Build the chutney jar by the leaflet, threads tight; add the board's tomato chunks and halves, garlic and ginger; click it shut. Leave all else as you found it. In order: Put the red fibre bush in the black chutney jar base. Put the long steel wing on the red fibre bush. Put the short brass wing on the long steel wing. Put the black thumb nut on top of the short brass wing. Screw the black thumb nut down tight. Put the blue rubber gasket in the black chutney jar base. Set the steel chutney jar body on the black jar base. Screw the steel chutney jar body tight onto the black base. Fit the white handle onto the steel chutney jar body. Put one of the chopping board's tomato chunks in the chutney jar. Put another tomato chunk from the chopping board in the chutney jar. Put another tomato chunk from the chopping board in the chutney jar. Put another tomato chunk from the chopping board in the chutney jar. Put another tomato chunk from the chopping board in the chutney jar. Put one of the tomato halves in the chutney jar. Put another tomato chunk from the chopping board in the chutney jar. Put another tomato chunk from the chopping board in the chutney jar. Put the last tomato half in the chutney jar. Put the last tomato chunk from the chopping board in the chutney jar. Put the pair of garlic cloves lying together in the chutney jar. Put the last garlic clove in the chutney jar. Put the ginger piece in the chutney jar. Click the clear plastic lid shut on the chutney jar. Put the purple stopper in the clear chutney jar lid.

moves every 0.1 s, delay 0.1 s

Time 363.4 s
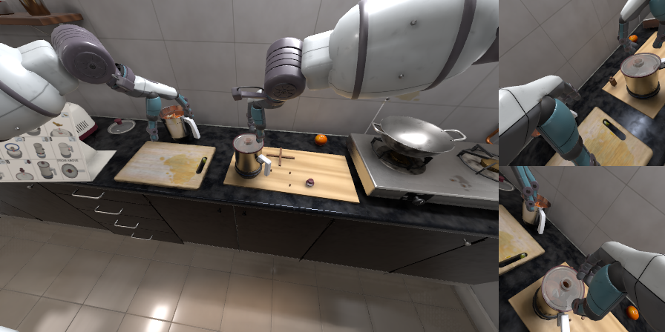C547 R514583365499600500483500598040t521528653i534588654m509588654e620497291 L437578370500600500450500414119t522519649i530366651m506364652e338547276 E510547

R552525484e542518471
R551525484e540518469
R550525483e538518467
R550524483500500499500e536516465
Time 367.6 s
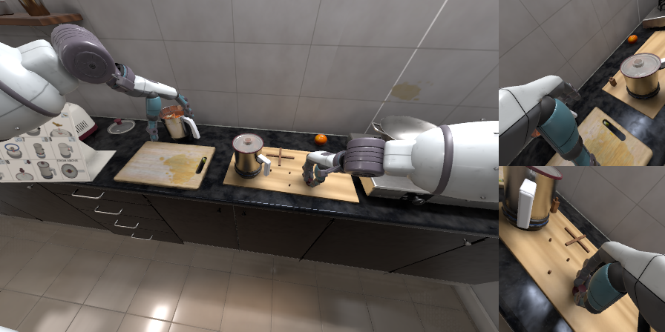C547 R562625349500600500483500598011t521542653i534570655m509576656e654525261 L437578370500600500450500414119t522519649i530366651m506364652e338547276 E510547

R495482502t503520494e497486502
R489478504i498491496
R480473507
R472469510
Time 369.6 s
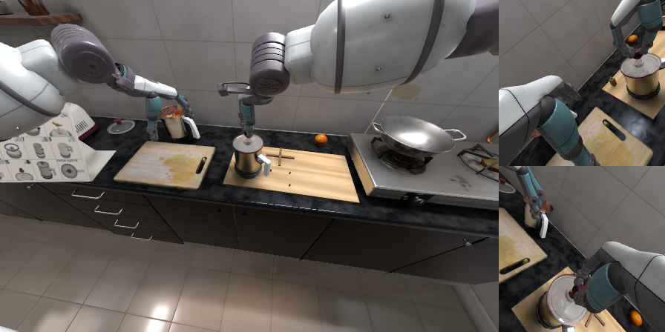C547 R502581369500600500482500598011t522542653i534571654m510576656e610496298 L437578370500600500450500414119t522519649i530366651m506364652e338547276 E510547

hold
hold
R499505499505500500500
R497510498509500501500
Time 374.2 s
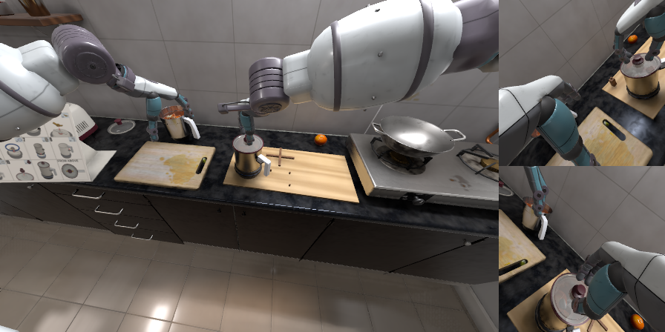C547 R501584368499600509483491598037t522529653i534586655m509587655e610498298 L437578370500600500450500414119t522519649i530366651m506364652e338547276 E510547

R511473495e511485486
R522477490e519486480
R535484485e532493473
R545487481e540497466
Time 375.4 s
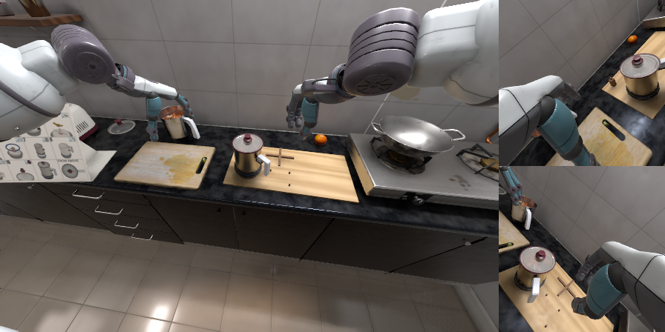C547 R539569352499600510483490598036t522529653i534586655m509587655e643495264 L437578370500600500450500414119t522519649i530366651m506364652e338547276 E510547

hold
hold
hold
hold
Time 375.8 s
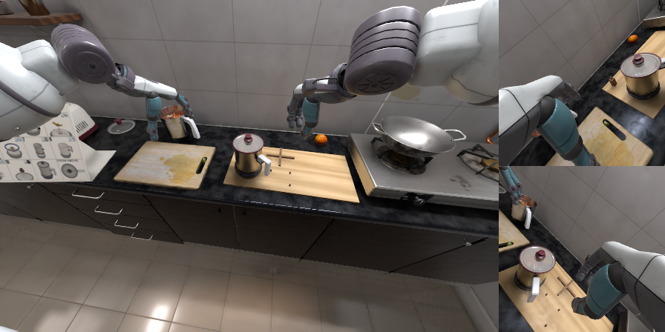C547 R539569352499600509483491598036t522529653i534586655m509587655e643495264 L437578370500600500450500414119t522519649i530366651m506364652e338547276 E510547

L474504489500491497500
L447507477500483494500
L433507468501479492500
L435507467501479492500
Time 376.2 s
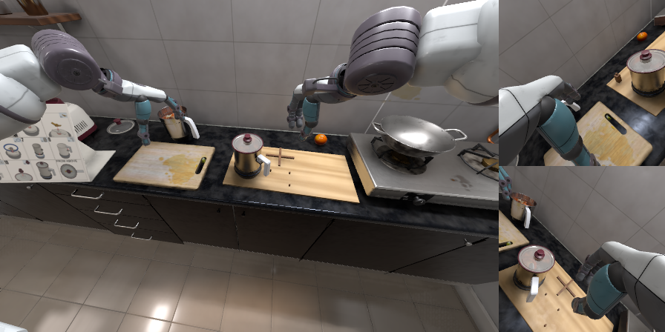C547 R539569351499600509483491598036t522529653i534586655m509587655e643495264 L424580364505600500464502407119t522519649i530366651m506364652e329537253 E510547

L437508469500479492500e489458422
L438509471499479492500e496462426
L438509472499479493500e501466431
L437508471500479493500e506470437
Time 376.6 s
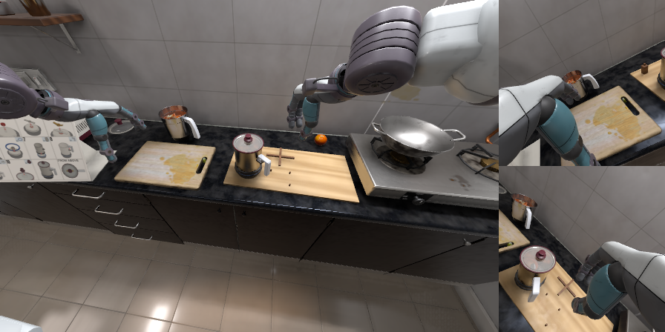C547 R539569352499600509483491598036t522529653i534586655m509587655e643495264 L394583350517598504499505400119t522519649i530366651m506364652e326521222 E510547

L437508471500479493500e509474442
L437510472500479493500e511479449
L438511476499479493500e510485457
L438511481500479493500e509489466
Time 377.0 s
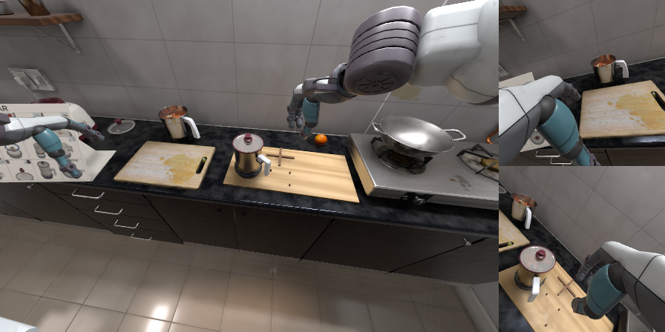C547 R539568352499600509483491598036t522529653i534586655m509587655e643495265 L368587340526596511530503405119t522519649i530366651m506364652e331512201 E510547

L439514485500480494500e507493475
L439516488501480495500e506497482
L442516491503481496500e504503486
L445516494504482497500e501508490
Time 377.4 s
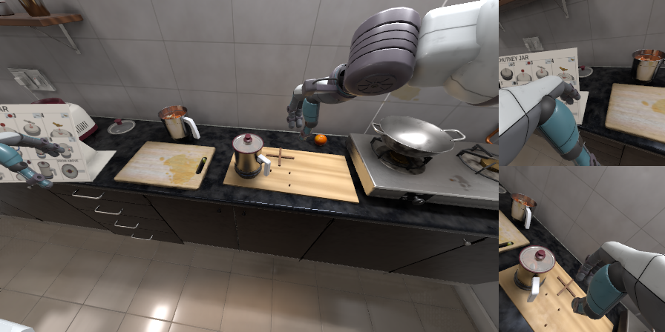C547 R539569351499600509483491598036t522529653i534586655m509587655e643495264 L343593335530593522556501417119t522519649i530366651m506364652e333510191 E510547

L447516498505483497500e499511495
L447517502505483498500e497515499
L447519505505482498500e495522502
L447519508505482498500e493526506
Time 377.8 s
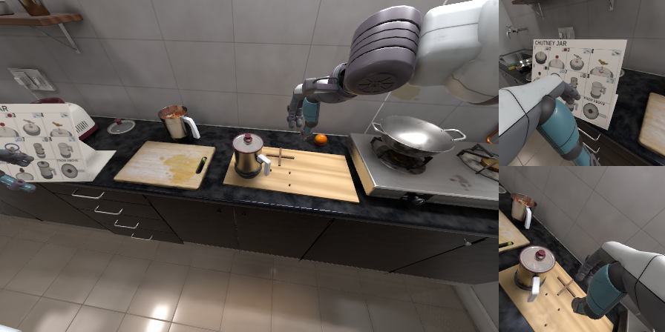C547 R539568352499600509483491598036t522529653i534586655m509587655e643495264 L322599335528590534573503432119t522519649i530366651m506364652e332516190 E510547

L447521509505482498500e492528511
L447521510504482498500e492528514
L448521511504482498500
L448520512505482498500
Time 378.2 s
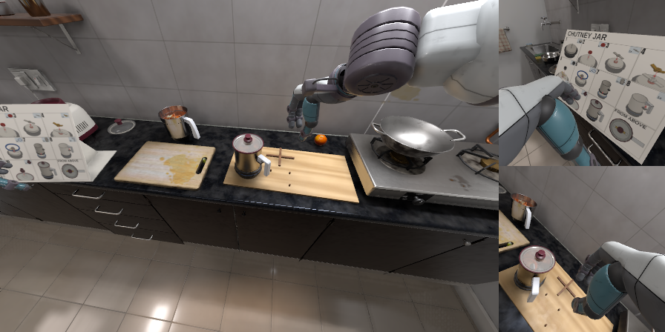C547 R539569352499600509483491598036t522529653i534586655m509587655e643495265 L297609340521585548590502457119t522519649i530366651m506364652e329527196 E510547

L448519512505482498500
L447519511505482498500
L448520511505482499500e495523525
L451519511505483499500e495523528
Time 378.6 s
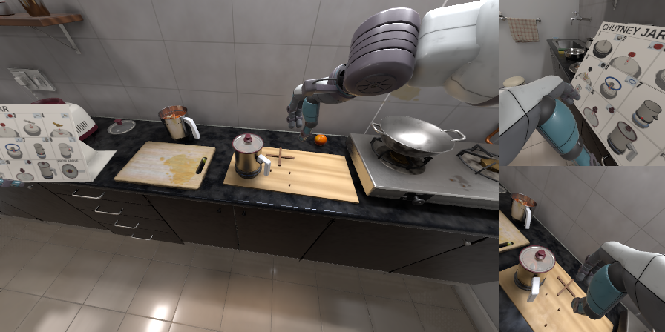C547 R539569352499600509483491598036t522529653i534586655m509587655e643495264 L276616344512581557598500478119t522519649i530366651m506364652e327535205 E510547

L467512509503488499500
L484504506502493500500
hold
hold
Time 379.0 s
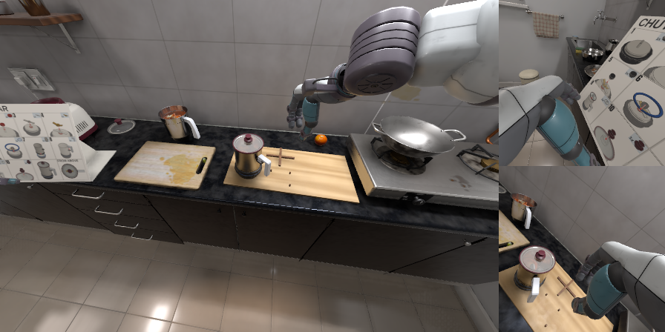C547 R539569352500600509483491598036t522529653i534586655m509587655e643495264 L264621346505579562600499493119t522519649i530366651m506364652e326539211 E510547

hold
hold
L500501501
hold
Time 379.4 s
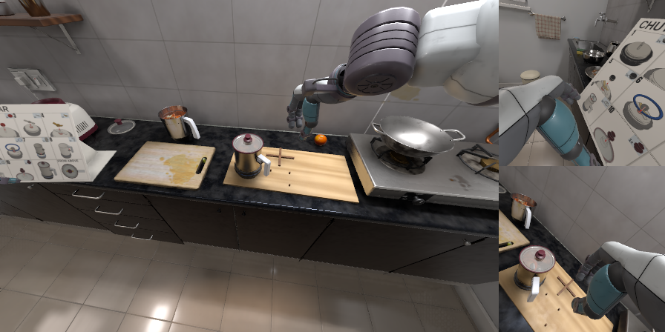C547 R539569352499600509483491598036t522529653i534586655m509587655e643495265 L264621347504579562600500493119t522519649i530366651m506364652e326539211 E510547

hold
L500500500
hold
L500501501
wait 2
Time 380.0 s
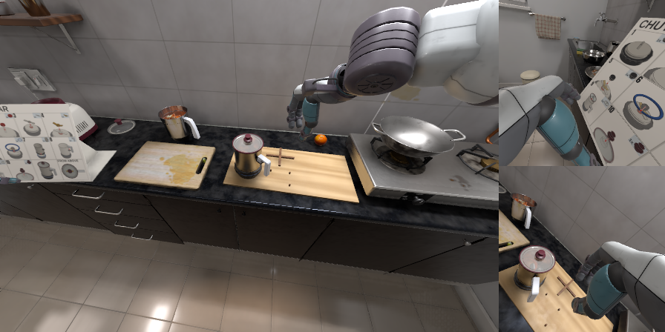C547 R539569352499600509483491598036t522529653i534586655m509587655e643495264 L264621347504579562600500493119t522519649i530366651m506364652e326539211 E510547

L499502506
L497503512
L497504516
L496505516
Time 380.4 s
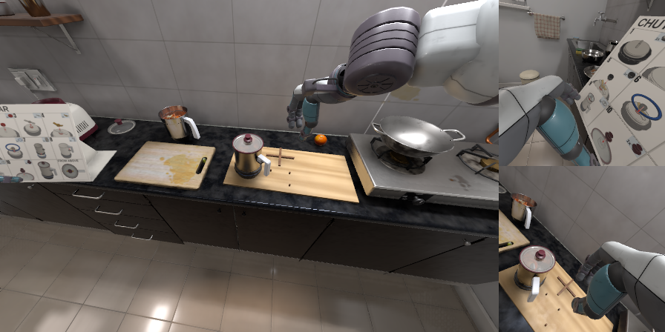C547 R539569352500600509483491598036t522529653i534586655m509587655e643495265 L263622351505579562600500493119t522519649i530366651m506364652e326539216 E510547

L498504516
L499502513
L502501511
L505501509
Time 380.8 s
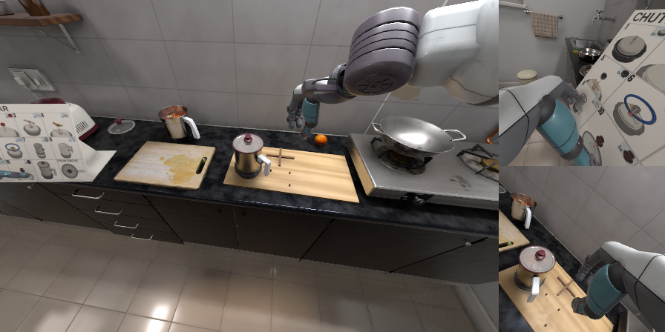C547 R539569352500600509483491598036t522529653i534586655m509587655e643495264 L263623356505579562600500493119t522519649i530365650m506364652e325540222 E510547

L508501508
L508500508i500501501
L508500508
L508500508
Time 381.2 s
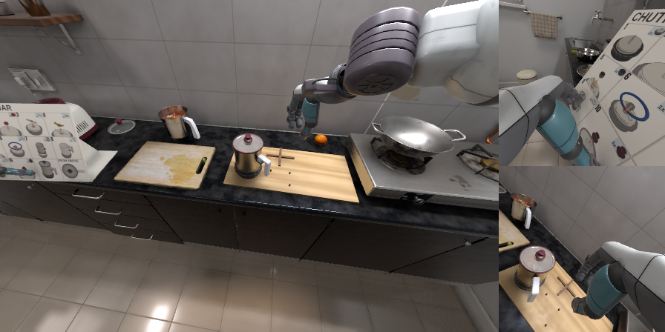C547 R539569352500600509483491598036t522529653i534586655m509587655e643495265 L266623360504579562600500493119t522518649i530364650m506364652e325540224 E510547

L508501508
L507501508i500502501
L508501508
L508500508i500503501
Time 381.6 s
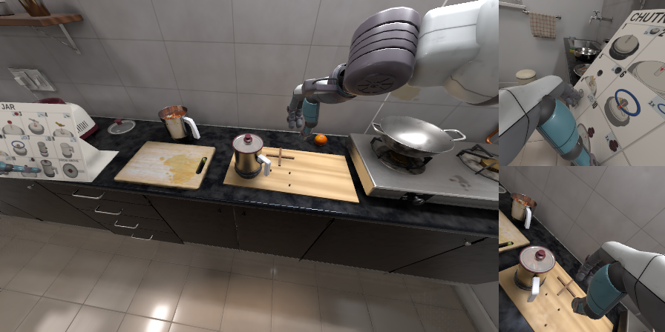C547 R539569352500600509483491598036t522529653i534586655m509587655e643495265 L269623363504579562600500494119t522518649i530364651m506364652e325540226 E510547

hold
L502501503
L501501501i501501500
hold
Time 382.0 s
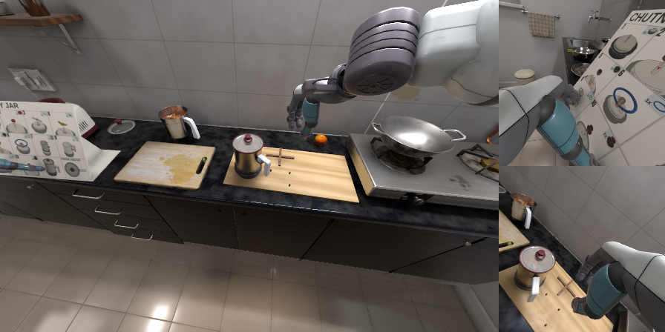C547 R539569352499600509483491598036t522529653i534586655m509587655e643495265 L271623365504579562600500493119t521519649i529366651m506364652e325540227 E510547

Lt500501500
hold
L500500499
L499496490
L498491480t500499500i500499500e500500477
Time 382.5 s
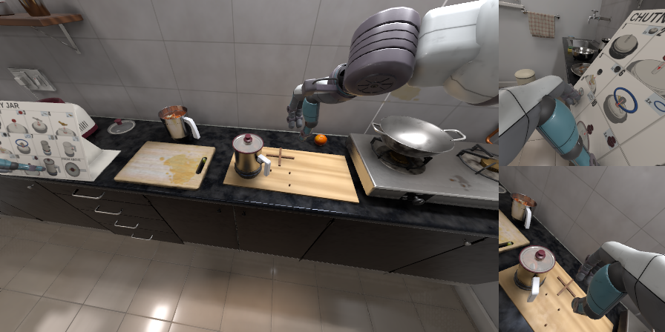C547 R539569352499600509483491598036t522529653i534586655m509587655e643495264 L271623363504579562600500493119t521520649i530367651m506364652e325540225 E510547

L498488475e501501470
L501486475499501500500
L507480475497504500500
L513473474495507501500
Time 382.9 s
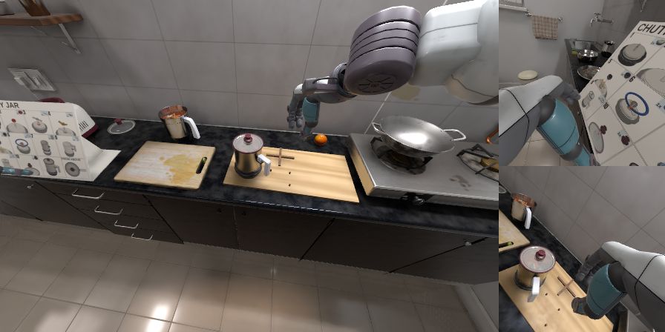C547 R539569352499600509483491598036t522529653i534586655m509587655e643495264 L272616352505580560600500491119t521518649i530365651m506364652e326539213 E510547

L518469473493509501500
L521466474492509501500
L522465474492510501500e507484468
L522465474492510501500
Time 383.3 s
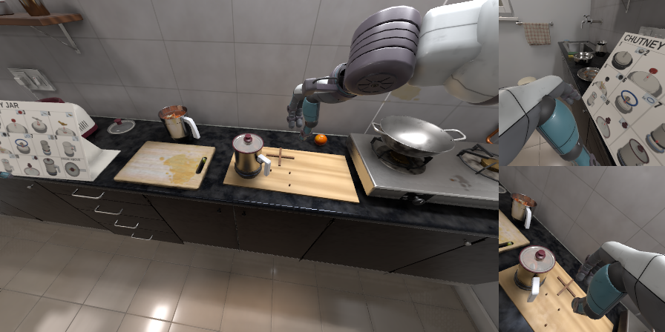C547 R539569352499600509483491598036t522529653i534586655m509587655e643495264 L280602341510586550598501478119t521518649i530365651m506364652e328532199 E510547

L522466474492510501500
L521468477493509501500
L514478484495506500500
L507489493497504500500
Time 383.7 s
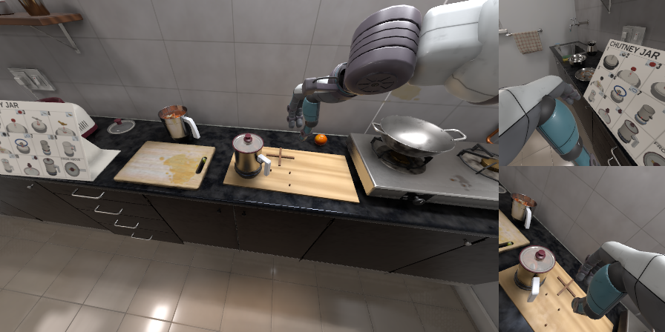C547 R539568352499600509483491598036t522529653i534586655m509587655e643495265 L288590331513590541594501467119t521518649i530365651m506364652e331525189 E510547

L502498499
hold
L499501500
hold
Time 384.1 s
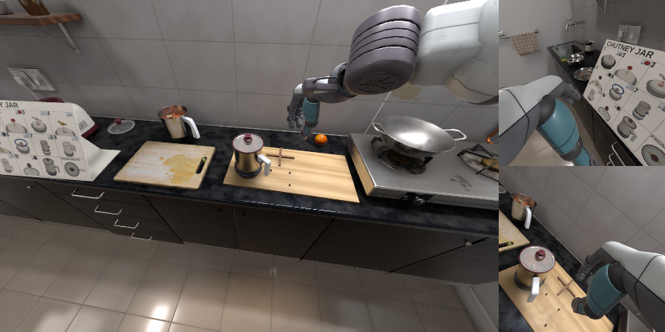C547 R539568352500600509483491598036t522529653i534586655m509587655e643495264 L289589330514591539594500465119t521518649i530365651m506364652e332524188 E510547

hold
hold
L500500500
hold
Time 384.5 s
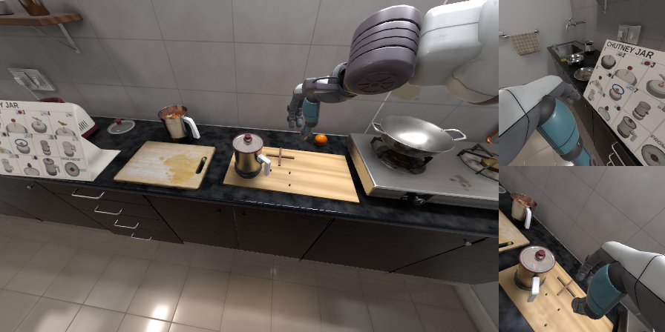C547 R539568352499600509483491598036t522529653i534586655m509587655e643495264 L289589330514591539594500465119t521518649i530365651m506364652e331524188 E510547

hold
hold
hold
hold
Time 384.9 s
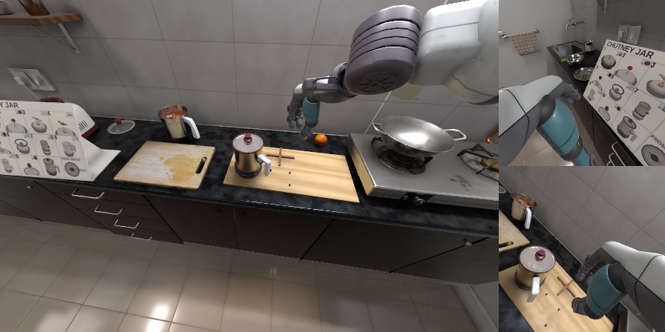C547 R539568352499600509483491598036t522529653i534586655m509587655e643495264 L289589330514591539594500465119t521518649i530365651m506364652e331524188 E510547

hold
hold
hold
hold
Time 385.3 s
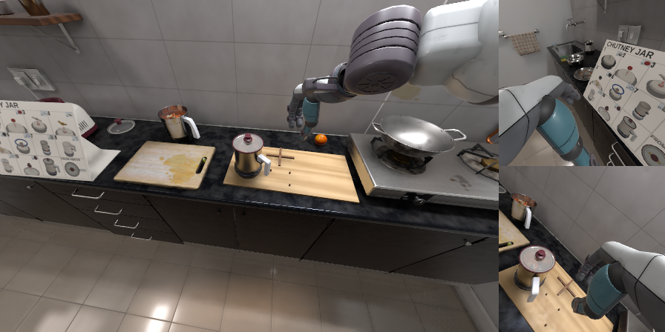C547 R539568352499600509483491598036t522529653i534586655m509587655e643495264 L289589330514591539594500465119t521518649i530365651m506364652e331524188 E510547

done
